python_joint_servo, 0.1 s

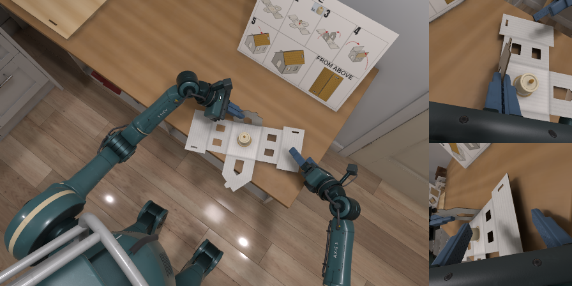R joints 56 54 -54 84 -69 48 4, 598 -217 839, 47 73 -49, 28 -65 -70, 90. L joints 51 10 -24 78 -118 81 -36, 603 18 860, 28 -73 -63, -93 -36 0, 1. Torso joints 250. Base. Camera 251 -123 1765, 24 16 -96, 56 -83 0
right.servo_j([0.971, 0.939, -0.942, 1.468, -1.196, 0.831, 0.078])
right.gripper.move(0.090)
left.servo_j([0.894, 0.169, -0.426, 1.364, -2.057, 1.418, -0.635])
left.gripper.move(0.001)
torso.move(0.250)
base.move(0.000, 0.000, 0.000)

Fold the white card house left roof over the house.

right.servo_j([0.967, 0.930, -0.967, 1.506, -1.238, 0.781, 0.150])
left.servo_j([0.893, 0.168, -0.426, 1.362, -2.057, 1.416, -0.637])
left.gripper.move(0.000)
base.move(0.000, 0.000, -0.001)
